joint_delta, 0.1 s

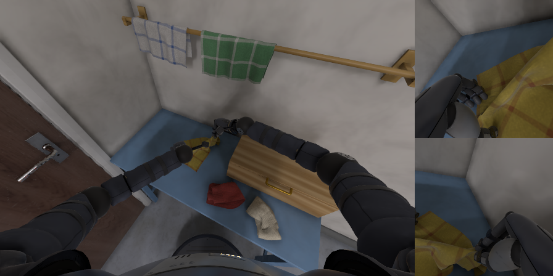R joints 53 25 -74 72 52 -31 29, 635 -38 94, 2 30 -95, 91 39 14, 0, tips 15 36 125, 20 49 125, 4 48 125, -13 47 122, -27 49 110. L joints 33 21 -63 83 0 -75 86, 558 118 16, 5 -2 -100, -91 -42 -4, 48, tips 15 -15 124, 21 -79 125, 4 -78 125, -13 -79 121, -27 -81 109. Torso joints 776. Base. Head 0 52. Camera 125 0 720, 61 0 -79, 0 -100 0

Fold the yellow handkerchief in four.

R501499500498502500498500t502520493i499490496m500497498r500500500l500500500 L499498499494498504501500t501500500i500499501m500500500r500500500l500500500 B500500500
